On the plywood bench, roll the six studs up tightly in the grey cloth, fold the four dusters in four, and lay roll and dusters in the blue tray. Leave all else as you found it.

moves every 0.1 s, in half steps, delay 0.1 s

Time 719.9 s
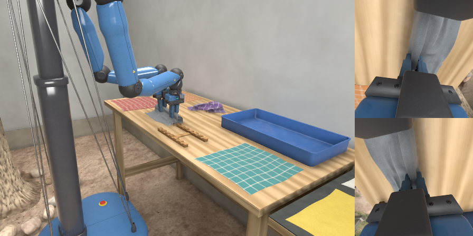C519 R499615588495600507584500555016e454558520 L483615613505600493416501446017e403559599

hold
hold
hold
hold
hold
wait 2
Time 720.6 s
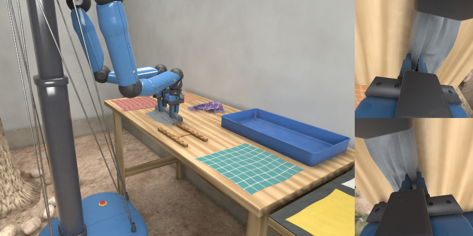C519 R499615588495600508584500555016e454558520 L483615613505600493416501446017e403559599

hold
hold
hold
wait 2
L497510499
R499508498
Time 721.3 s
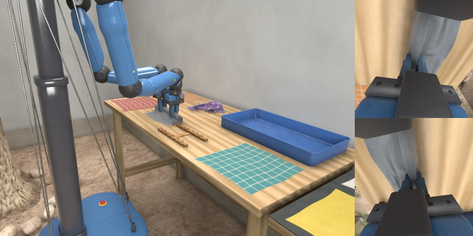C519 R499615588495600508584500555016e454558520 L483614613505600493416500446017e403559599

R499504498 L498506501
R499502498 L498504501
R499500498 L497500499
R499496498 L497498499
R500494500 L498494501
